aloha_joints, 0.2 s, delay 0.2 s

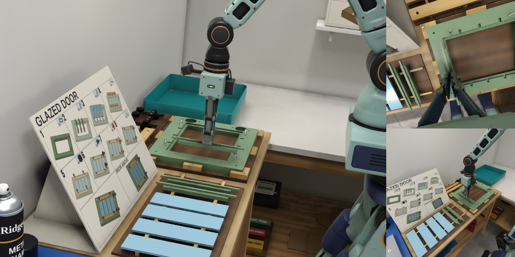R joints -4 27 5 117 -4 35 11, 452 62 929, 0 0 -100, 0 -100 0, 5. Torso joints 393. Base. Camera 198 1592 1534, 18 -92 -35, -97 -22 9
[-0.076, 0.471, 0.082, 2.050, -0.062, 0.617, 0.195, 0.03, 0.393, 0.000, 0.000, 0.000]

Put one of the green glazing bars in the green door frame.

[0.131, 0.491, 0.065, 2.013, -0.056, 0.633, -0.032, 0.00, 0.393, 0.000, 0.000, 0.000]
